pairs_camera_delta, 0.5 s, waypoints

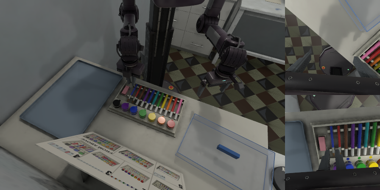R -53 -62 733, -2 58 82, 92 33 -21, 13. L 324 -17 721, -2 57 82, -98 16 -14, 110. Base. Camera 670, 2 -58 -82

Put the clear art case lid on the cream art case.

R: position x=-1 y=+0 z=+0 rotation rx=+0.0 ry=+0.1 rz=-0.1 | L: position x=-1 y=+0 z=+0 | base forward=+12 left=+15 turn_left=+5.6
